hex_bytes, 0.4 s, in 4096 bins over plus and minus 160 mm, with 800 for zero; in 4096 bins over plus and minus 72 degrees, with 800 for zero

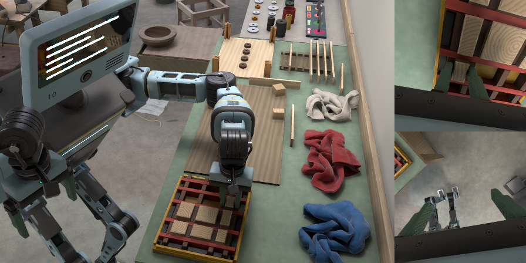R -308 658 566, 0 100 0, -60 0 -80, 110. L 87 876 789, 1 100 -1, -97 1 25, 30. Base. Camera 930, 0 62 78, 100 1 0

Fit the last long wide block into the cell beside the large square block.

8008008008008008000007FF7FF761800800800BB2800800800
